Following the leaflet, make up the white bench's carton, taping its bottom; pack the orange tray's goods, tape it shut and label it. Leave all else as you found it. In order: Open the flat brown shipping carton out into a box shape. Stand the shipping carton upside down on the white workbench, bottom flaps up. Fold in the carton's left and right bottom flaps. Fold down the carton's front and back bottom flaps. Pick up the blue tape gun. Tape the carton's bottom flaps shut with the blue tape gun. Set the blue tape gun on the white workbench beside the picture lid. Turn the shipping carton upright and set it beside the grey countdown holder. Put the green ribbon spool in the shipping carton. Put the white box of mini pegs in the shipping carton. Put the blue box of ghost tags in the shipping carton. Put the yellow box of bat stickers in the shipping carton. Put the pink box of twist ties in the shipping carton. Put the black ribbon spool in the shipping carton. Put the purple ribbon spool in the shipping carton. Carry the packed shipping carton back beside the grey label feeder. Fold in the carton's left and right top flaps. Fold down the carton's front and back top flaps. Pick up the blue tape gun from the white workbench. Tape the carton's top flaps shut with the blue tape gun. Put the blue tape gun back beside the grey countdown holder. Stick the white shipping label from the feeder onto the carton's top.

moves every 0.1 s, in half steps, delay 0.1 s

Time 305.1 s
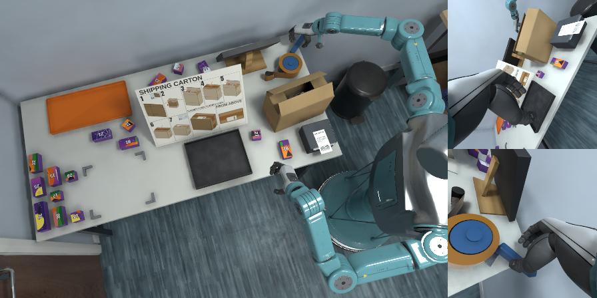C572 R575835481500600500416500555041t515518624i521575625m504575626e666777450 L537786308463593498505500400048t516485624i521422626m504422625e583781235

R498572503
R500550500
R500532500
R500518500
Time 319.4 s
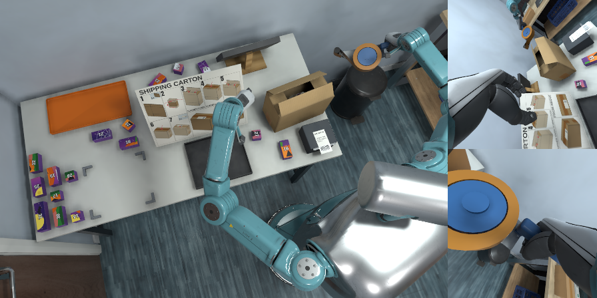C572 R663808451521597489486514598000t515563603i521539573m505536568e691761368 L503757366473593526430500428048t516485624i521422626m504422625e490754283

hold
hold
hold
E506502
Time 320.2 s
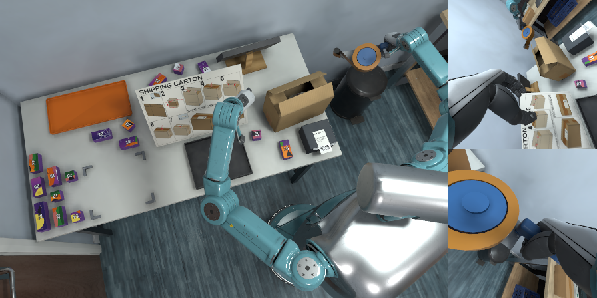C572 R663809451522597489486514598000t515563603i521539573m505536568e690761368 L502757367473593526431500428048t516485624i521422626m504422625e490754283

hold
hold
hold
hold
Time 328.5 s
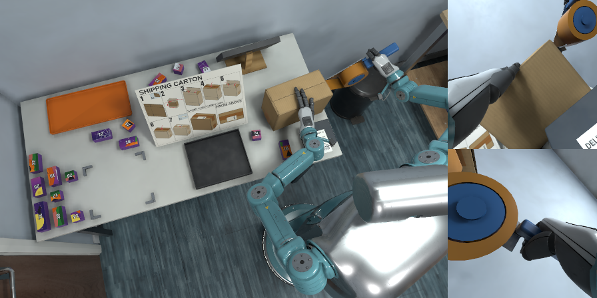C572 R640802449475541588440422519000t514562603i521538573m505536568e700752362 L571824389492586551518551416029t554396574i526357597m504347602e526789293

R490454497500500500500 Lt506504504
R487442494503500490500 Lt505504504
R481432494506500483500
R475430491507502477500 Li500504503
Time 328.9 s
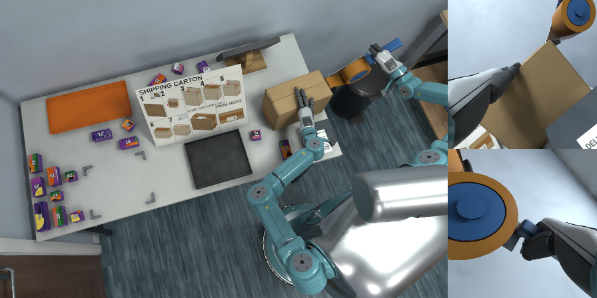C572 R639793449476540589436425517000t514563603i521538573m505536568e703747360 L571824389492586551518551416029t555396574i527357597m504347602e526789293

R469432488509502473500 Lt505504503
R467438488510500469500
R465444488512500469500 Li500503503m500503504
R463448488511500471500 Li500502503
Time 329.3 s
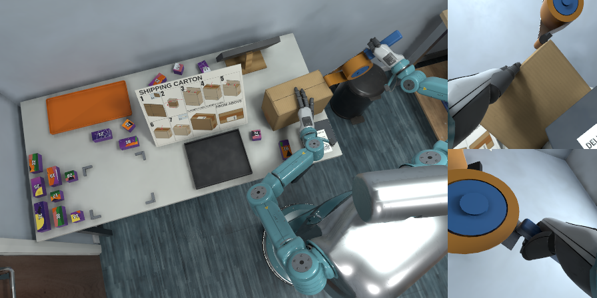C572 R633779446485537592421440511000t515563603i521539573m505536568e706741356 L570824388492586551518551416029t556396574i527357596m505347602e526789293

R459452485512500469500
R455454485512500467500
R452460482512500467500 Li499504505m499505504
R450464482512500467500
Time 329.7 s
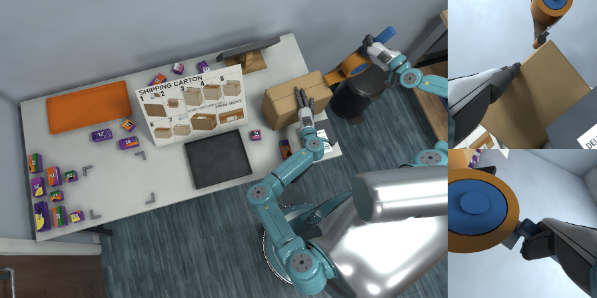C572 R625768443493530595409458506000t515563603i521539573m505536568e706740356 L570824389492586551518551416030t555396574i527356596m505346602e526789293

R448468480512500467500 Lm499504503
R446472480514500465500 Li499504505m499504504
R444476479514500465500 Lm499505505
R442480479512498465500
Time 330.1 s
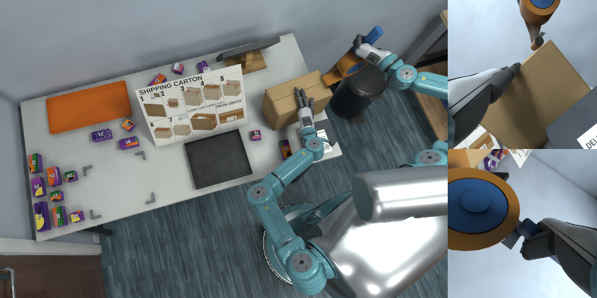C572 R614760438499520598402481503000t515563603i521539573m505536568e703743360 L570824389492586551518551416029t555396574i527356597m504347601e526789293

R440484477512498465500 Li499503504m500505505
R442488477512500465500
R452494482509500477500 Lm500504505
R463500488505500489500
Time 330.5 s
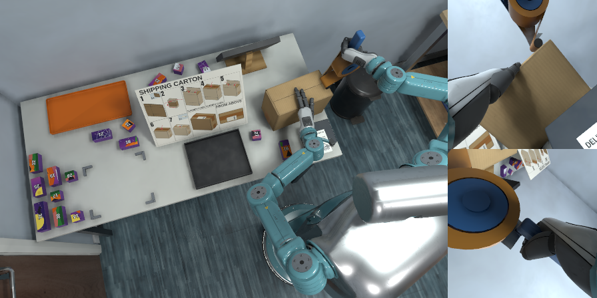C572 R602755433503511599400505502000t515563603i521539573m505536568e694750368 L570824388492586551518551416029t555396574i527357598m504348602e526789293

R471502491503500492500e472510519
R469504490e472508519 Lt503504502i499503503m499503504
R469506492 Li500503502m499502503
R469508490500500498500 Lt502503503
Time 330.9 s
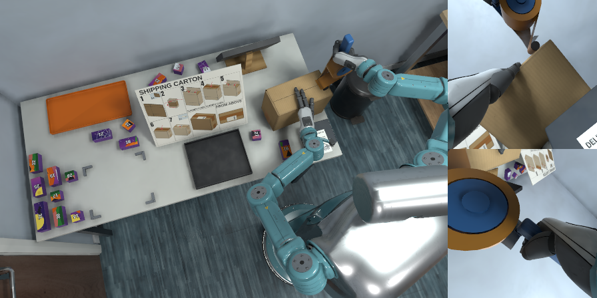C572 R595754430503508600401511502000t515563603i521539573m505536568e687753372 L570824388492586551518551416029t556396574i527357598m504348603e526789293

R469508490 Lt503503503i500502501m500502502
R467508490 Lt500501504i500503502m500503503
R478508495 Lt499501504
Lt497501504i499504504m500502502
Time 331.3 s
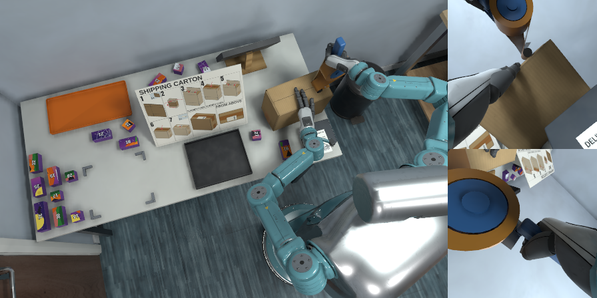C572 R588754427503508600401511502000t515563603i521539573m505536568e681756376 L571825388492586550518551416029t555396574i527357597m504347602e526789293

Lt496501503i500503503
hold
L496516504
L496506502i501502503
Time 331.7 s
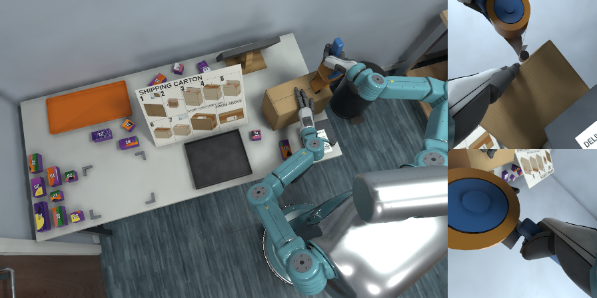C572 R587755427503508600401511502000t515563603i521539573m505536568e680757376 L571825388492586550517551416028t553396574i526358597m503347602e526789293

L496494502t499502503m501502502
L496484504i501502503
L494478497m501500500
L483480472494502501500t500499499i500498499m500498498e467490490
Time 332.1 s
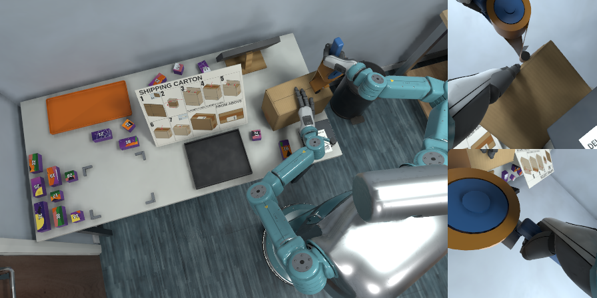C572 R587755427503508600401511502000t515563603i521539573m505536568e680757376 L570823388491587548517549415028t552397577i527359599m504349604e525788293

L470490444492504499500t503498498i500497497e443494473
L462496431492506499500
L462496429492506499500
L464496429490506499500t501500499i500501500
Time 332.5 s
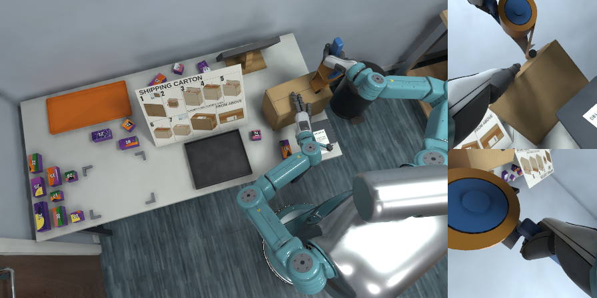C572 R587755427503508600401511502000t515563603i521539573m505536568e680757376 L565820378492589545515545412029t554396575i527358599m504347602e515787289

L465498434492504499500i500501500e445494457
L477512459494502499500i500497496
L491526487
L500534500
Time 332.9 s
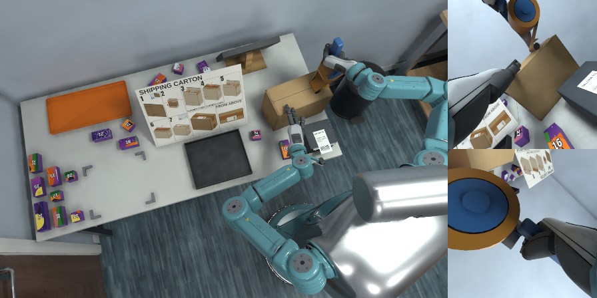C572 R587755427503508600401511502000t515563603i521539573m505536568e680757376 L559820365494591541512541410027t555396574i526362603m504347602e505787280

L500532500i500497496
L498526500
Li501501500
Li501503503m500504504
